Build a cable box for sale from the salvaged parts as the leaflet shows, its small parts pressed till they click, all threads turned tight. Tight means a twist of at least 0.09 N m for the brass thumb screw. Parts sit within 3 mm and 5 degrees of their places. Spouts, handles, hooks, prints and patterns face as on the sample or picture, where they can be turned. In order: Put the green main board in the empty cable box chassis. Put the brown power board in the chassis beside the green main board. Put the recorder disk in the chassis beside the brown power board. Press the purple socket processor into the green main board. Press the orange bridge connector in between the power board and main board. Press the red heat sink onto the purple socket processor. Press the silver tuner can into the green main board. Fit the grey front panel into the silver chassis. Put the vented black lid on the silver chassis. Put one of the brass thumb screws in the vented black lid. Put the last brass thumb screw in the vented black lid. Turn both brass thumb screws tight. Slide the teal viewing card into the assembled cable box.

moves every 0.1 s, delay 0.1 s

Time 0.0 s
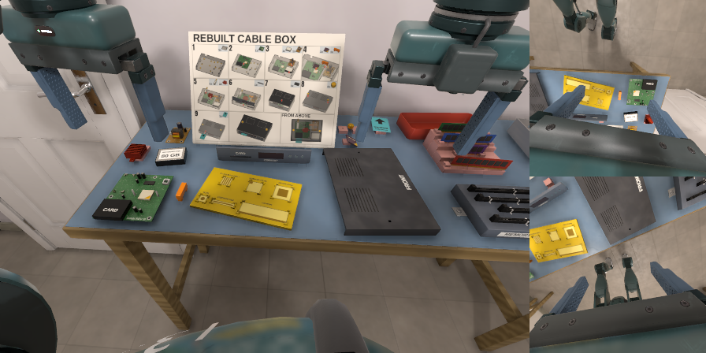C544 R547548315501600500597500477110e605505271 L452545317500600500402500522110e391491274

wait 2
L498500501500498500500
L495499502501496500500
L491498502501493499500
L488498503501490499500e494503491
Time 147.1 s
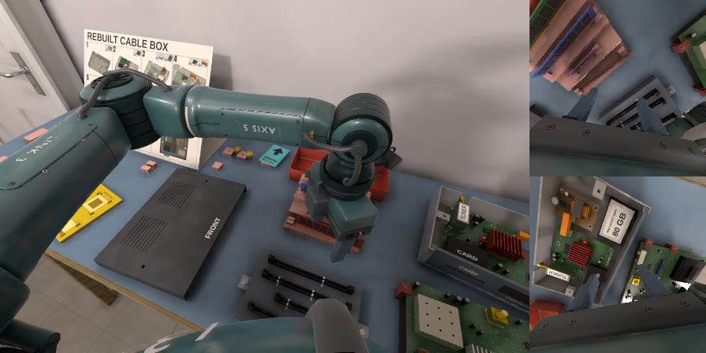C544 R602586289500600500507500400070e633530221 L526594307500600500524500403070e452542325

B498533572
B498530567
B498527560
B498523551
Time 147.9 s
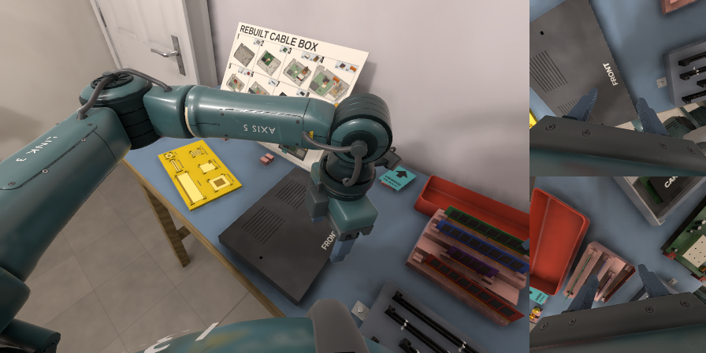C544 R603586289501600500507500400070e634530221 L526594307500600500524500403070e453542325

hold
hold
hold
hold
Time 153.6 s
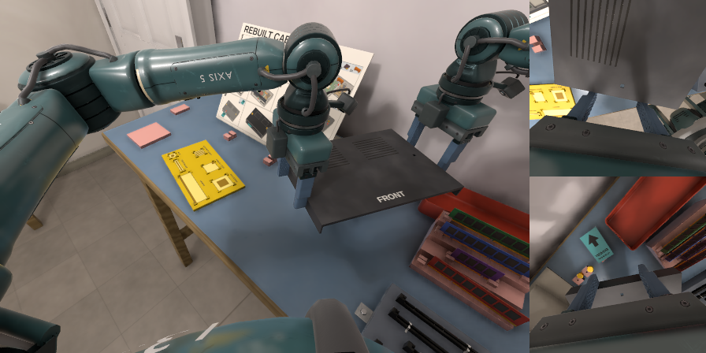C544 R581580346503600500530499405070e606517276 L511581324496600500530501404070e438536325

hold
B500499497
B500496489
B499491477
B499486464
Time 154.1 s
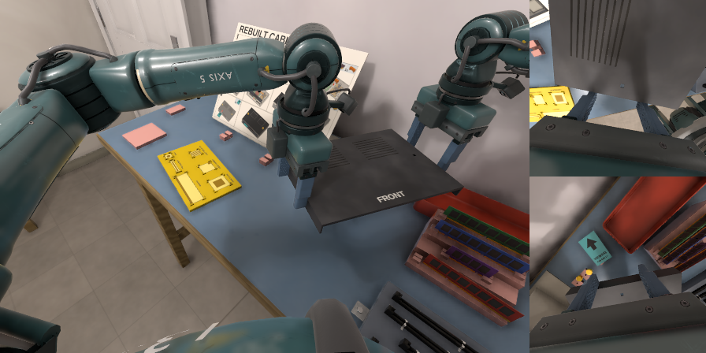C544 R581580346503600500530499405070e607517276 L511581324496600499530501404070e439536324

B499482453
B499479445
B498477437
B497475431
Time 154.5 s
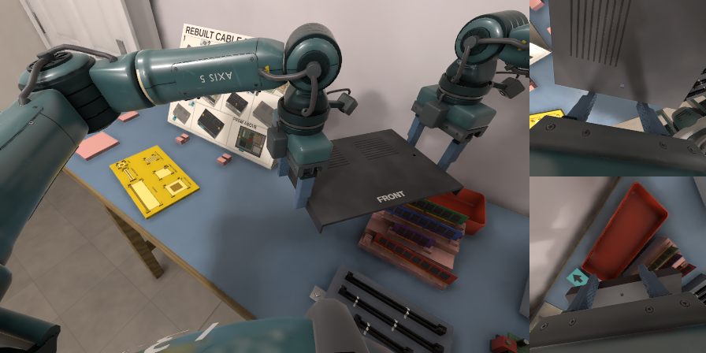C544 R581580346503600500530499405070e606517276 L511581324496600499530501404070e439536324

B497473427
B497472425
B497472424
B497473427
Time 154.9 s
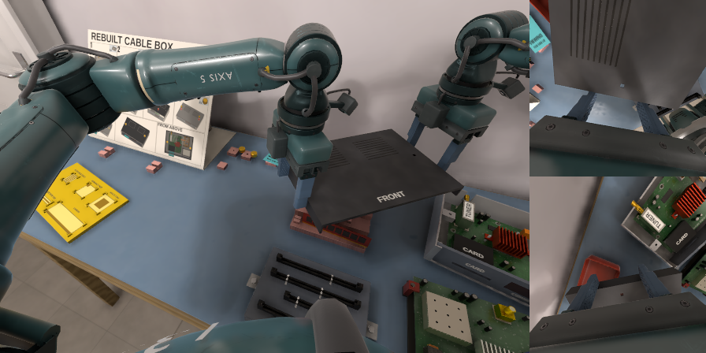C544 R581580346503600500530499405070e606517276 L511581324496600499530501404070e438536324

B497475431
B498477437
B498480445
B499483455
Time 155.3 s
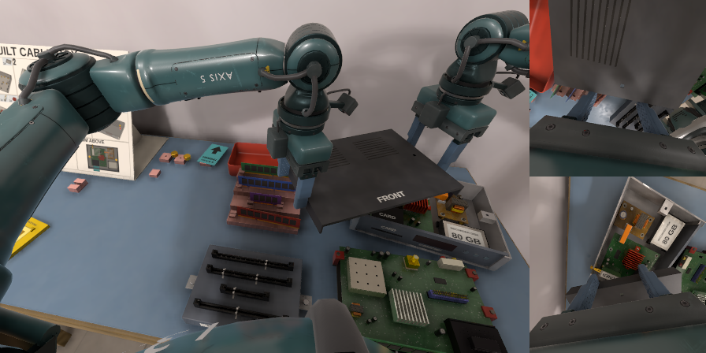C544 R581580346503600500530499405070e606517276 L511581324496600500530501404070e438536325

B499487466
B500492477
B500496489
hold
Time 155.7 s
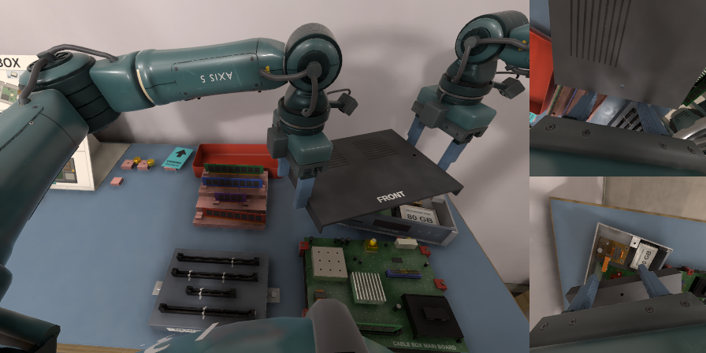C544 R581580346503600500530499405070e606517276 L511581324496600500530501404070e438536325

hold
R488498497
hold
hold
R498499495499503503500 L514498511501503497500
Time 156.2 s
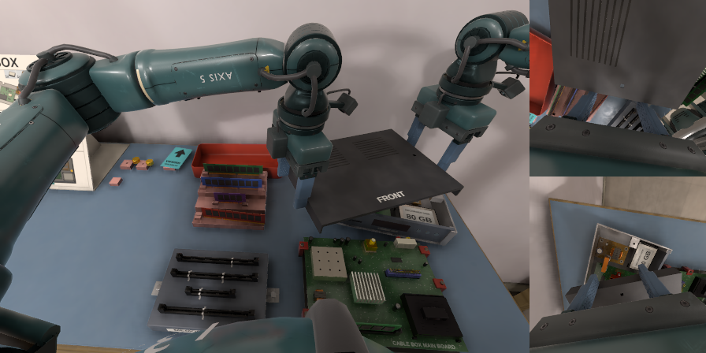C544 R581580346503600500530499405070e606517276 L511581324496600500530501404070e438536325

R509501493499508503500 L522500521501509496500
R520509490500514503500 L533508531501514496500
R527517488500518503500 L540515538501519497500
R527518485500520503500 L544516540500521497500
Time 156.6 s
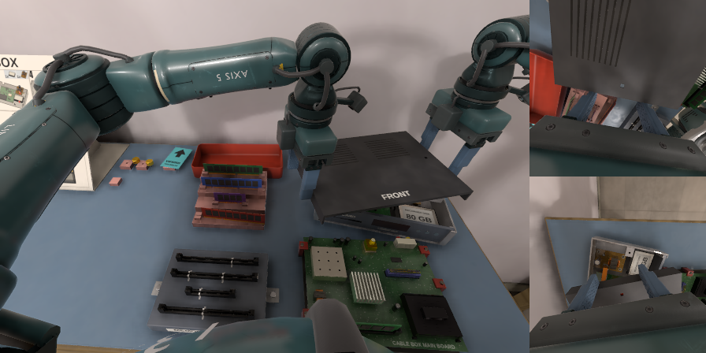C544 R592583343503600499512499401070e613519271 L519584334496600500512500401070e448538325

R523514484500520502500 L544513537500520496500
R517509483500518502500 L541509529501518496500
R511506484501515503500 L536507522501515497500
R502507491501508503500 L525507511501508497500
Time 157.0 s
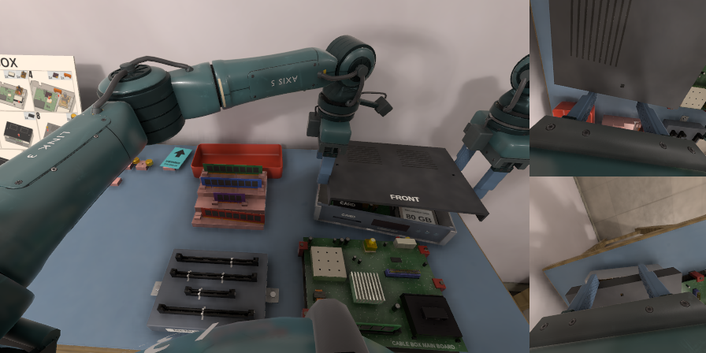C544 R605590335502600499481499402070e619522263 L533590349496600500480499402070e466539322

R495508498 L514508502501502497500
R491504501 L509504498
R491500501 L508500497
R491498500500498502500
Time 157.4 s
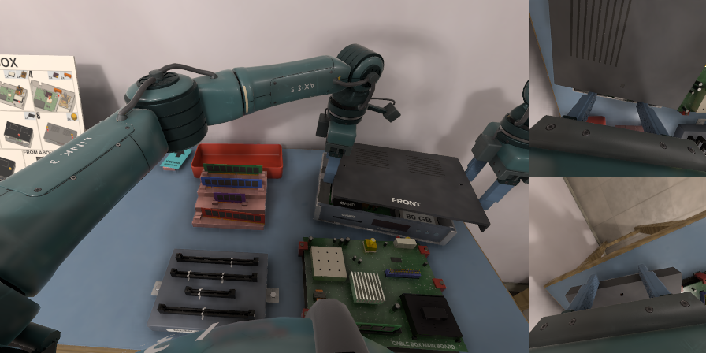C544 R607593334502600499475500403070e620523262 L536594352497600501475500403070e468541321

R491498501
hold
L508497497
hold
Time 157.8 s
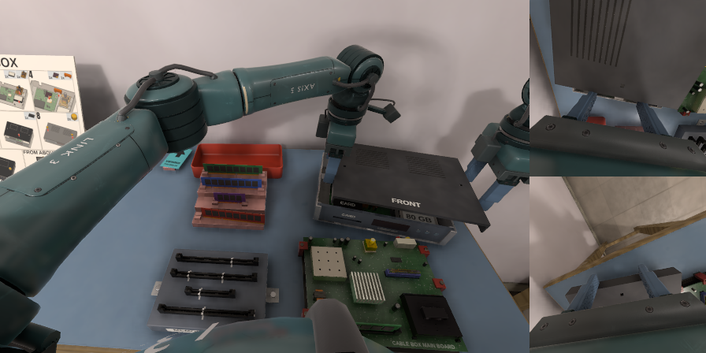C544 R607593334502600499475499403070e620523263 L536594352497600501475500403070e468541321

hold
R480498503501498501500e495494505 L497498498500498496500
R471499505502497501500 L487500499501498496500
R470501505502497501500 L487503499501498496500
R476504504 L493506498501498497500
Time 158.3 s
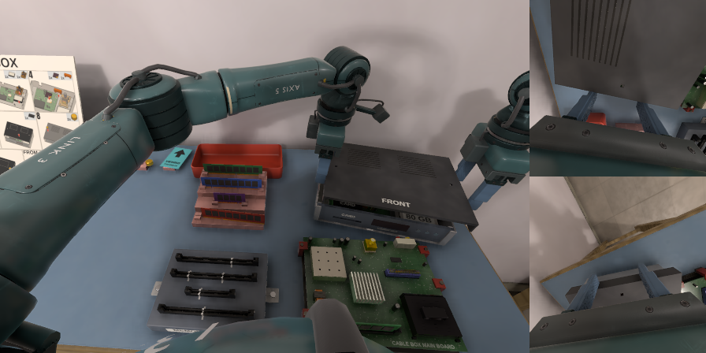C544 R601594335503600500476501403070e619522265 L530595352499600502475502403070e460542323

R484508502 L501508497
R488510501501498502500 L506509497
R490510501 L508509497
R490512501 L507508497
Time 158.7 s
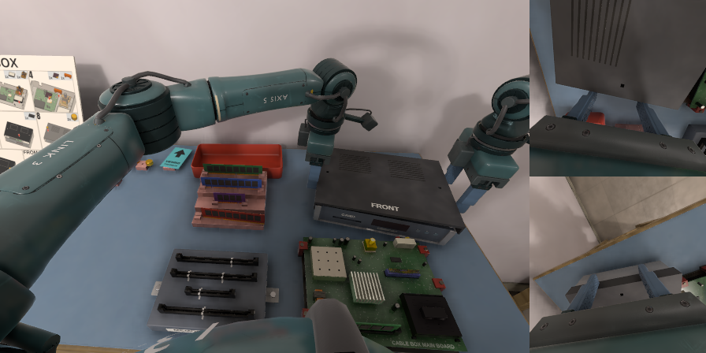C544 R599599335504600500476501403070e618523266 L528600353499600503476503403070e458544324

R490508503 L507507497
R490506502 L507505497
L507503497
hold
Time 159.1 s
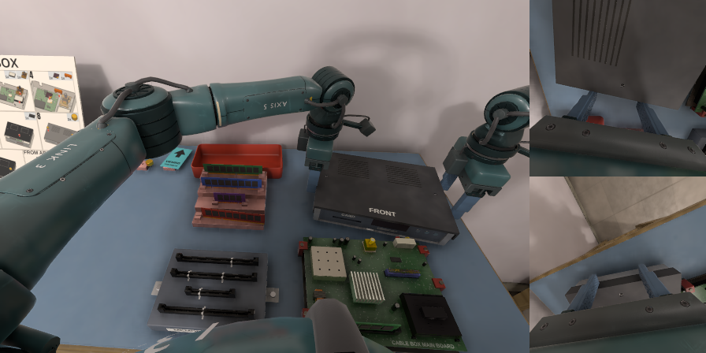C544 R599602335504600500476501403070e618525267 L528602353499600503476503403070e458546324

hold
R496501501 L503502499
R501501499 L499501501
R505499498 L495500502
R507495498 L493494503
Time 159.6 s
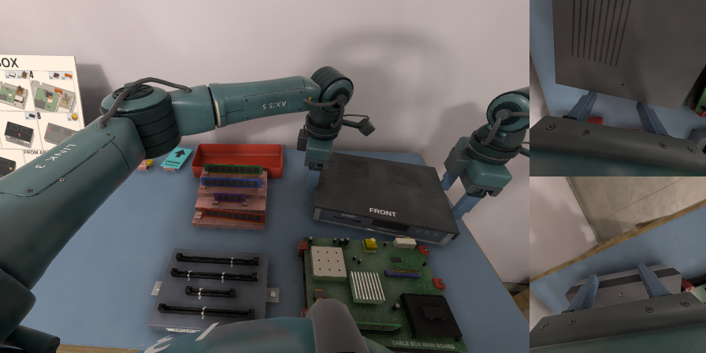C544 R599602335502600501477501403070e619525265 L528603353500600503476503403070e456546324

R503483500500497500500 L494480501500498499500
R497474504500492500500 L493468501500494500500
R485475511500477500500e491489508 L480464504500481500500
R475480518500462500460e485492517 L465466508500467500460
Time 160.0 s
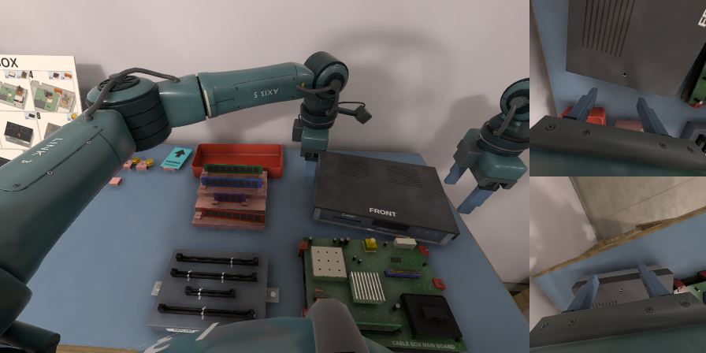C544 R599594336502600501488501401070e617522266 L524593354501600503484503401070e451540325

R469484520499455500460e482497521 L453480511499456500500
R468486518499454500460e481499521 L447494512499450500500
R470487515499456501500e482498518 L446501512499448500500
R473487511500462501500 L446501512499448500500
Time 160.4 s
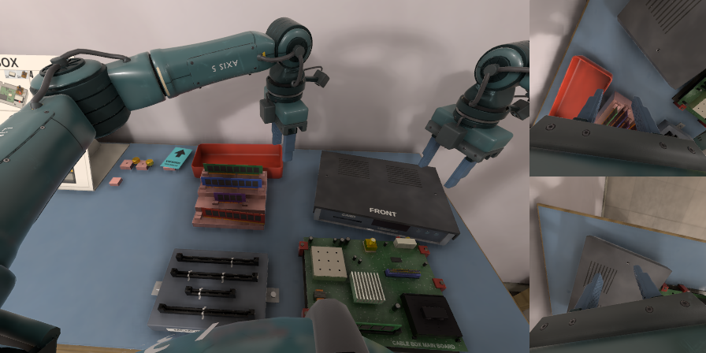C544 R586586344501600500552500415046e609520275 L503585359499600503550503414043e433538324

R482496506500474500500 L446501512499448500500
R492505503500487500500 L446502512499448500500
R497505501500495500500 L446502512499448500500
L446502512500448500500
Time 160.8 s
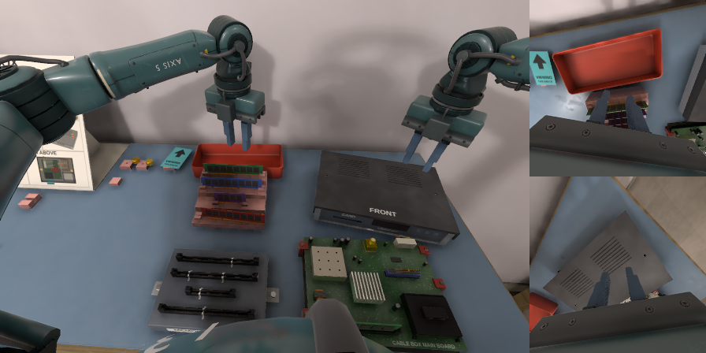C544 R580586346500600500577500437028e607521278 L479586364498600501597502476030e416539319

R500500500 L446503512500448500500
L447505511499448500500
L447507510499448500500
L448508509500448500500
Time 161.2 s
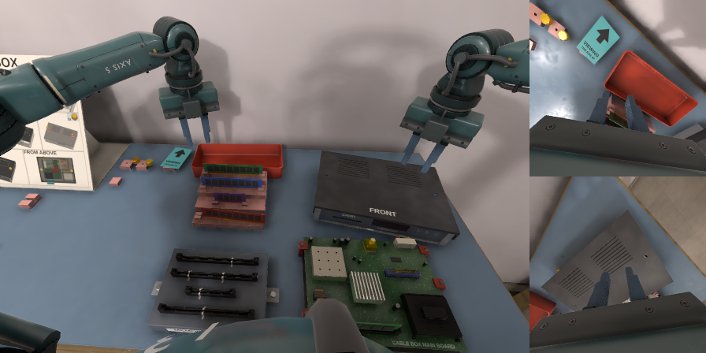C544 R579586347500600500578500437028e607521278 L455588369499600499585501553030e403541313

L448510509500448500500
L448512508500448500500
L448513508500448500500
L449514507500449500500
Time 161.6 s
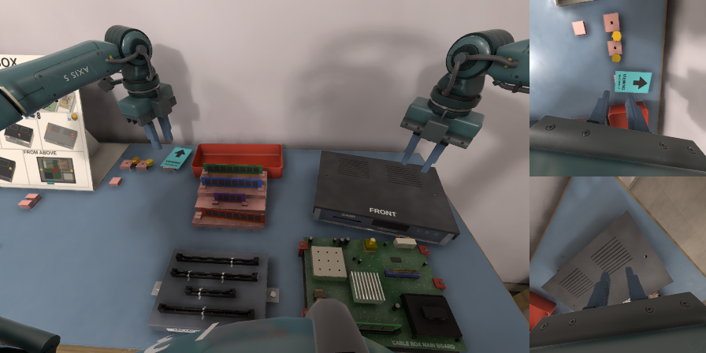C544 R579586347500600500578500437028e607521278 L431593373499600499522501598030e394543306

L454513506500454500500
L461513505500462500500e492500493
L476514504501476500500
L490514502501490500500
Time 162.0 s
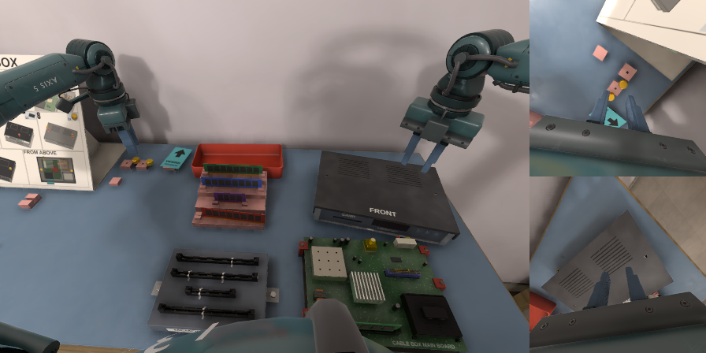C544 R579586347500600500578500437028e607521278 L412599375500600499459500591030e391544303

L498509501500497501500
L500503500
hold
hold
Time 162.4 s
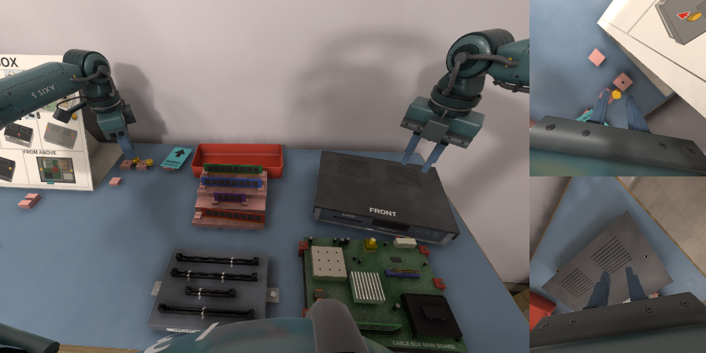C544 R579586347500600500578500437028e607521278 L411602375499600500454500589030e391545303

hold
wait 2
L502508501
L503515501499501500500
L502515501
